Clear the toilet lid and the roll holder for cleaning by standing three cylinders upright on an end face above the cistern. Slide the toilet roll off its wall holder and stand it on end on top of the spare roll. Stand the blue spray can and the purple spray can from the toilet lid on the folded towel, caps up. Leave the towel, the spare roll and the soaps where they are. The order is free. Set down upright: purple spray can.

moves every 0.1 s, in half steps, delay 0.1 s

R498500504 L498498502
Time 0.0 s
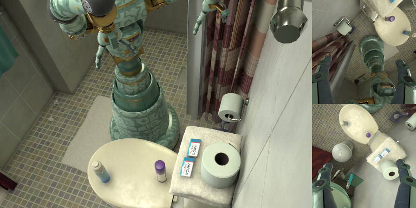C555 R467624371500600500590500544083t500451596i500549597e429612412 L531634409500600500410500456083t500550596i500451597e537620465

R498504504 L498502502
R498514502e504518494 L498514502e500516494
R498528502e505534492 L498528502e500530494
R498542502e503546490 L500540500e503542492
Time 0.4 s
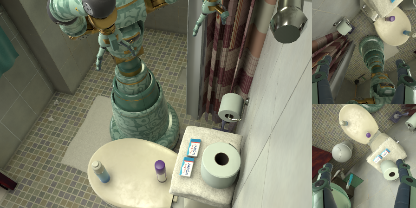C555 R467626371500600500590500544083t500450596i500549597e428613411 L531637409500600500410500456083t500550596i500451597e537622465

R498550502e495548488 L500548500e506548494
R496556502e485550485 L498556502500500500500e510552497
R498552504e491548485 L498550504e508550495
R498548502e497548488 L498546502e507548492
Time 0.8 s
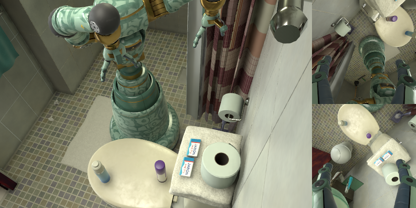C555 R467638371500600500590500544083t500450596i500549597e426622409 L531648408500600500410500456083t500550596i500451597e539631465

R498544502e501548488 L498542502e505546492
R498544504e499548488 L498544502e504546494
R498542504e501548490 L498542502e504546494
R498542504e501548488 L498542504e505546492
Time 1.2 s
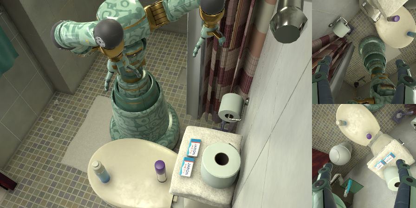C555 R467648371500600500590500544083t500450596i500549597e424632407 L531658408500600500410500456083t500550596i500451597e540641464

R498542504e501548488 L498542504e505546492
R496544502e499548488 L498544502e506546494
R496542504e499546490 L498542504e504544494
R498536504e503544492 L498536504e502542494
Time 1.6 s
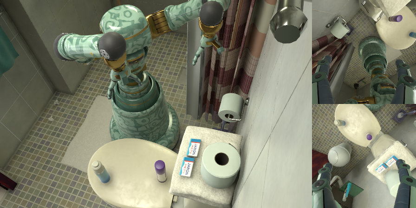C555 R467657371500600500590500544083t500450596i500549597e422642405 L531667408500600500410500456083t500550596i500451597e542651464

R498526506e508540495 L498524504e501538492
Re508524497 L498512504
L498502504
hold
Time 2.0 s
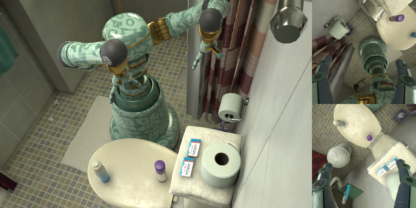C555 R467661371500600500590500544083t500450596i500549597e422649405 L531672409500600500410500456083t500550596i500451597e542658464

R498502502
hold
L498500502
Lt500501499i500499499
Lt500508496i500492496
Lt500516490i500484490
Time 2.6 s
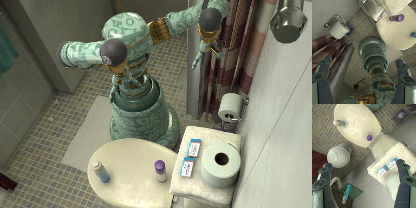C555 R467662371500600500590500544083t500450596i500549597e422649405 L531672409500600500410500456083t500550596i500451597e542658464

Lt500520485i500479485
Lt500516486i500483486
hold
hold
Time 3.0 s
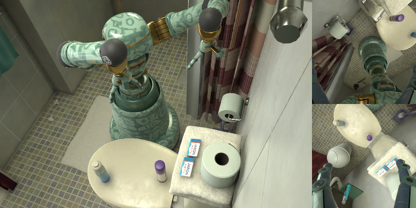C555 R467662371500600500590500544083t500450596i500549597e422649405 L531672409500600500410500456083t500570583i500432584e542658464

Lt500503497
hold
L498502500498500502500
L494506496494502506500
L491510489489502511500e504502502
L487516481485504519500e506506504
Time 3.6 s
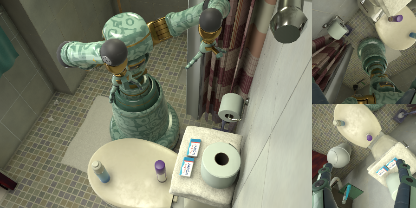C555 R467662371500600500590500544083t500450596i500549597e422649405 L530672408498600498410497456083t500573579i500427580e543659464

L484520475480504525500
L482522473478504529500
L480520473478504531500
L480520473478504531500
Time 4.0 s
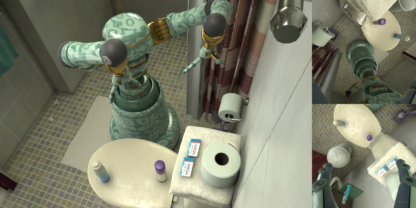C555 R467662371500600500590500544083t500450596i500549597e422649405 L527677403481597485411477461083t500573579i500427580e545662465

L478522472478504531500
L480522475478502531500
L480520475480502531500
L478520474480504531500
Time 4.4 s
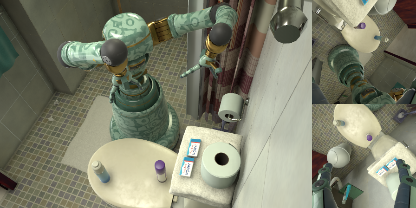C555 R467662371500600500590500544083t500450596i500549597e422649405 L523681396459587471419451469083t500573579i500427580e550669466

L476520476478502531500
L475518478478502529500
L475518478478502529500
L475518478478500531500
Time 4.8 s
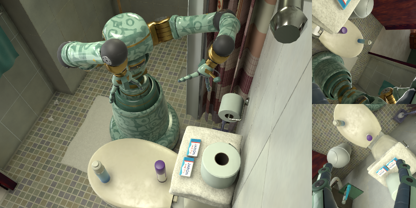C555 R467662371500600500590500544083t500450596i500549597e422649405 L518685391441570459431430479083t500573579i500427580e554677466

L475518480478500531500
L475518482478500531500
L475518484478498531500
L473516486480498531500
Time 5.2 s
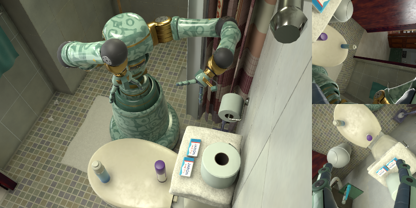C555 R467662371500600500590500544083t500450596i500549597e422649405 L513689386428548450449415493083t500573579i500427580e557686467

L473516488480496531500
L473518490478494531500
L472518492478492531500
L472518494480492529500
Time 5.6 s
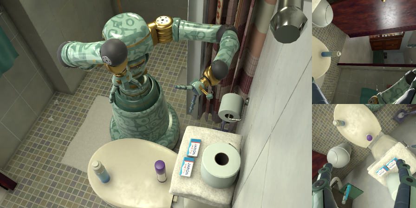C555 R467662371500600500590500544083t500450596i500549597e422649405 L507693382422522442469405506083t500573579i500427580e558696467

L472520496482490529500
L472522498482488531500
L476524500482484529500
L482528503484482527500
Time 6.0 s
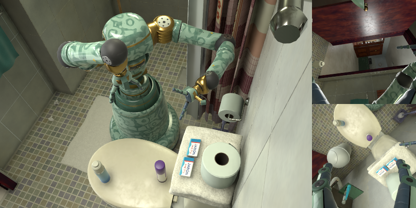C555 R467662371500600500590500544083t500450596i500549597e422649405 L502697381424496435490402518083t500573579i500427580e557709467

L486530503486480525500
L492530501486478523500
L496526502491480519500
L500520502495486514500
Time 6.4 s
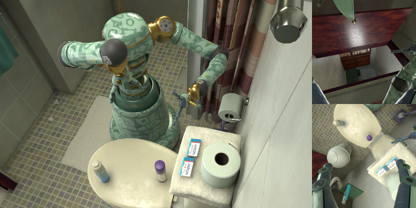C555 R467662371500600500590500544083t500450596i500549597e422649405 L499703381437475426504404529083t500573579i500427580e552727468

L500510502497492508500
hold
hold
hold
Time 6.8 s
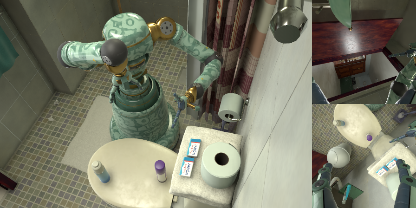C555 R467662371500600500590500544083t500450596i500549597e422649405 L500705381445469423509406532083t500573579i500427580e548735470

hold
hold
L498498502
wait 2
L498504502498494502500
L498514500498488506500
L500524500497482510500
L504534498499474514500
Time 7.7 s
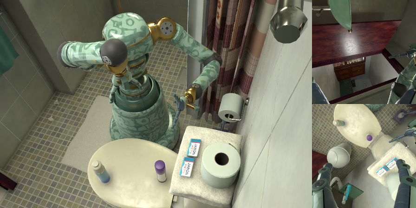C555 R467662371500600500590500544083t500450596i500549597e422649405 L500707381449467421509406533083t500573579i500427580e547738470

L506540498501468516500
L508542501503466516500
L510542503503466516500e426562521
L510542505505466516500e420558522
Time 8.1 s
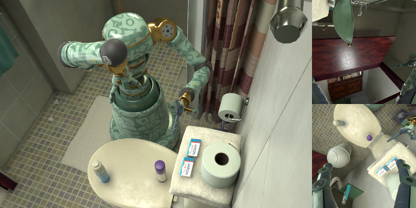C555 R467662371500600500590500544083t500450596i500549597e422649405 L501715380471463412512407535083t500573579i500427580e536751474

L512544507507466515500e422548523
L515542511509466515500e426540525
L519542517509466515500e430532527
L522542524511466513500e432526531
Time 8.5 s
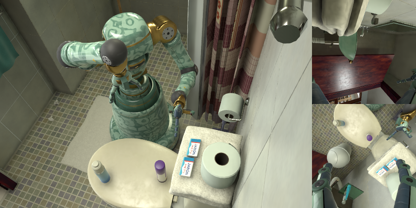C555 R467662371500600500590500544083t500450596i500549597e422649405 L505725381498466406514407533083t500573579i500427580e519761479

L528542530511466511500e435522536
L533542536511466509500e439516538
L541544547514466507500e445510544
L544546555516466505500e450504549
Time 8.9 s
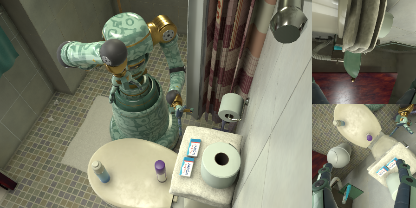C555 R467662371500600500590500544083t500450596i500549597e422649404 L511734387524475406514405529083t500573579i500427580e506766487

L548546562514466505500e454500551
L551548566514466503500e458496549
L553546570516466503500e460494549
L555546574516466501500e463490547
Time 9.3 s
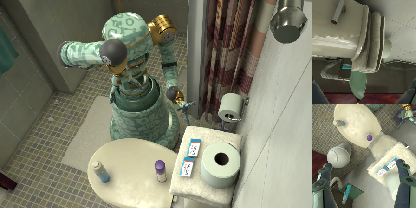C555 R467662371500600500590500544083t500450596i500549597e422649404 L522745400548486413511403522083t500573579i500427580e496766499

L555546578516466501500
L554546580516466501500
L554546582514466501500
L552546582514466499500
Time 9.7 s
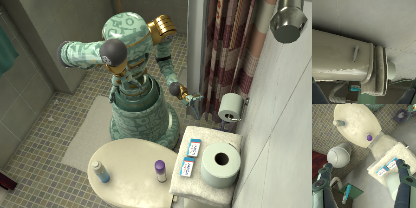C555 R467662371500600500590500544083t500450596i500549597e422649404 L534755417568496427508401512083t500573579i500427580e488763509

L550546582514466499500
L548544582514466499500
L544544579514468499500
L539542571512470499500
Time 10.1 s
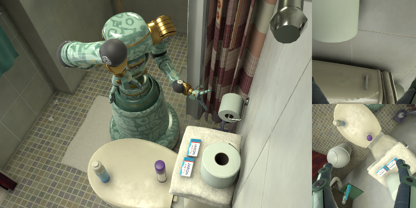C555 R467662371500600500590500544083t500450596i500549597e423649404 L545765435584503446505400503083t500573579i500427580e483760515

L528532554508476501500
L517520537506484500500
L509508519
hold
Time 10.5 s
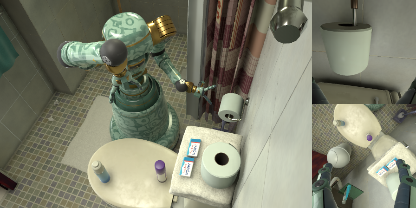C555 R467662371500600500590500544083t500450596i500549597e423649404 L552772447592506462505400497083t500573579i500427580e481759517

L500500500500498500500
hold
hold
L500508494t500498502i500502502
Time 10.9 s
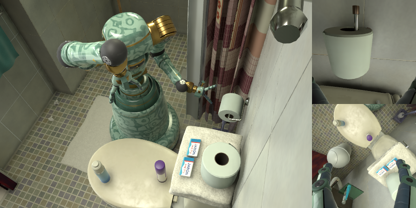C555 R467662371500600500590500544083t500450596i500549597e423649404 L552773447593506463505400496083t500573579i500427580e480759517

L503520484498498498500t500498503i500504504
L516532471498494496500i500504504
L529538464496492496500
L541530465496494496500t500496504i500508507
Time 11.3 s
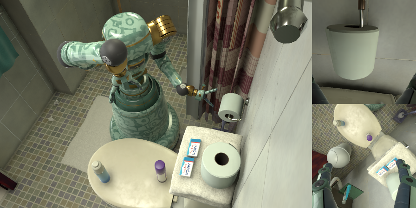C555 R467662371500600500590500544083t500450596i500549597e423649404 L554777444594504465504400497083t500570582i500430583e482761512

L548516471496494496500t500497502i500504503
L546506479i500503502
L537502487i500501500
L525500492t500498501i500502501
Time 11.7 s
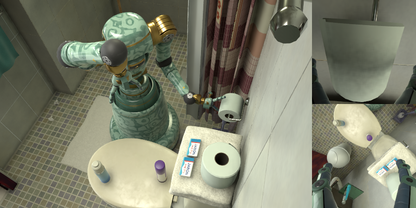C555 R467662371500600500590500544083t500450596i500549597e422649404 L563782438595501469501400500083t500567584i500435587e490765503

L514498497t500496503
L506498500t500497503i500505503
Lt500498502i500501500
Lt500499501i500499499
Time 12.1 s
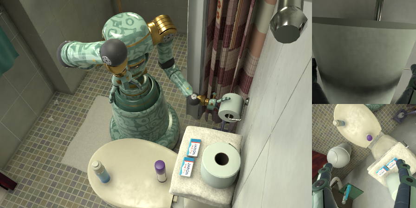C555 R467662371500600500590500544083t500450596i500549597e422649404 L567782436595501469501400499083t500564587i500438589e493766501

Lt500496503i500505503
Lt500495503i500504503
Lt500495503
Lt500495504i500504503
Lt500496503i500504503
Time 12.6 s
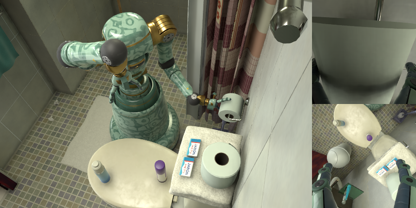C555 R467662371500600500590500544083t500450596i500549597e422649404 L567782436595501469501400499083t500559590i500441591e493766501

Lt500496503i500499500
Lt500494503
hold
Lt500496502
